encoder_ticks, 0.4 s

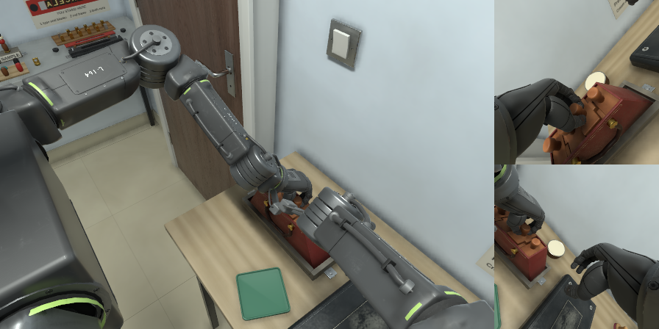R joints 110 47 -125 122 50 -53 82, 504 -149 992, 0 0 -100, 98 18 0, 29, tips 12 18 104, 20 61 106, 5 60 105, -9 34 55, -18 32 50. L joints 94 17 -121 101 39 -59 99, 540 5 915, 8 2 -100, -98 16 -7, 9, tips 12 -28 104, 20 -50 105, 5 -49 105, -8 -36 47, -18 -35 43. Torso joints 769. Base. Camera 170 -336 1550, 40 58 -71, 81 -59 -3
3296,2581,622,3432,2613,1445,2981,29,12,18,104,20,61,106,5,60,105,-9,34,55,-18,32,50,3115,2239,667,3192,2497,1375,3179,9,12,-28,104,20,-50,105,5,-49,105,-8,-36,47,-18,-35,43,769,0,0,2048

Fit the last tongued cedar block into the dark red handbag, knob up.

3296,2581,622,3432,2612,1445,2981,30,12,19,104,20,61,106,5,60,105,-9,34,54,-18,32,49,3103,2242,666,3189,2480,1380,3188,0,12,-36,102,19,-46,104,5,-45,104,-9,-36,47,-18,-35,43,769,0,0,2048
